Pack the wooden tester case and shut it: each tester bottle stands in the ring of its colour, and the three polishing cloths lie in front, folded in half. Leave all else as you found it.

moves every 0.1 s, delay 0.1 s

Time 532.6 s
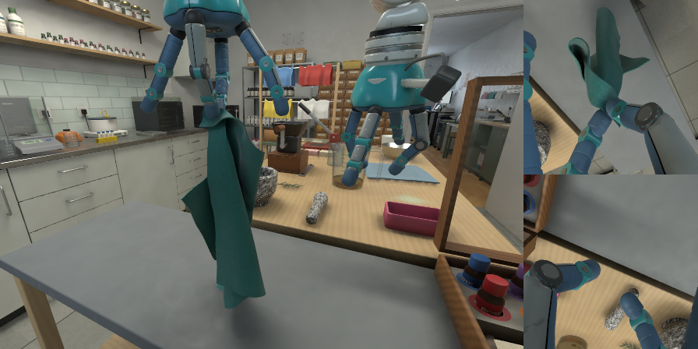C517 R541523330508599509429500570028t500479623i595500610m500520623r405500610e600471291 L486504319500600499484499401000t500504624i576500622m500492623r418500620e419450291 E500517

R506503485498515503500 L499488502
R506503484498515503500 L500488501501500500500
R507503484498515502500e511499494 L500488501
R507503484498515502500 L500487501
R506502485499515503500 L500488501
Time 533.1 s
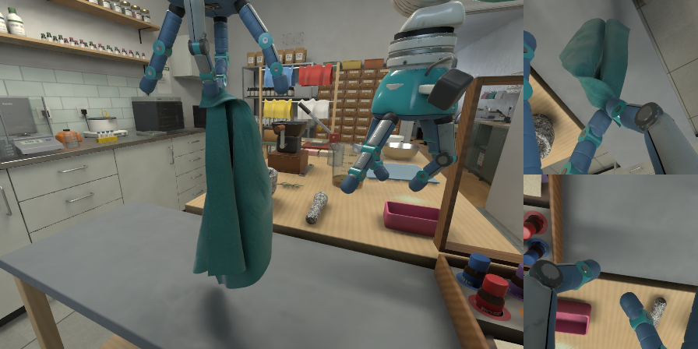C517 R545526322506600504454499589028t500479623i595500610m500520623r405500610e608472287 L486497321500600500484500401000t500504624i576500622m500492623r418500620e420447290 E500517

R506503485499515503500 L500488501
R507503485498515502500 L499488502e503491497
R506503485498514502500 L499488502e503493498
R505502486499513502500 L500490501e502496499
R504501489499510502500 L500492500
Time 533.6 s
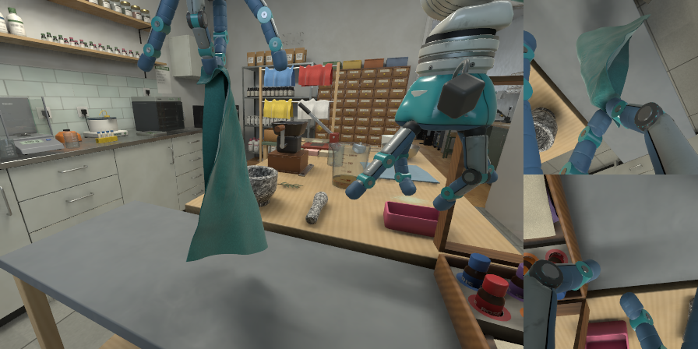C517 R548528315502600501478499597028t500479623i595500610m500520623r405500610e613473284 L486492322500600500484500401000t500504624i576500622m500492623r418500619e421445289 E500517

R503500493499506501500 L500494500
R501500496
R500499498500501500500
hold
hold
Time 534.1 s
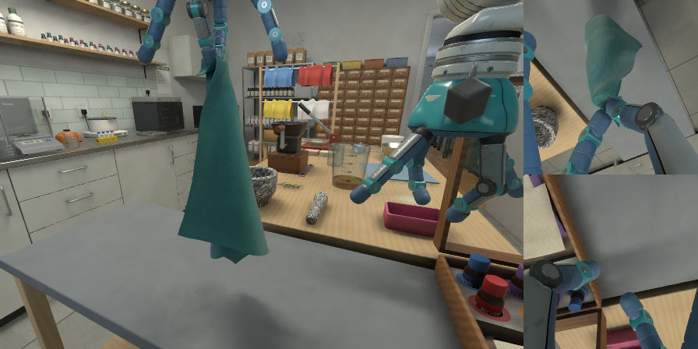C517 R549529312500600500489500599028t500479623i595500610m500520623r405500610e615473282 L486491322500600500483500401000t500504624i576500622m500492623r418500619e421444288 E500517

hold
hold
hold
hold
hold
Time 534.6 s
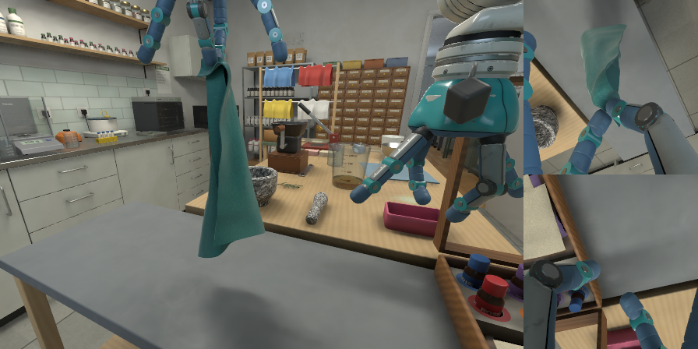C517 R549529312500600500488500599028t500479623i595500610m500520623r405500610e615473282 L486491322500600500483500401000t500504624i576500622m500492623r418500619e421444288 E500517

hold
hold
hold
hold
hold
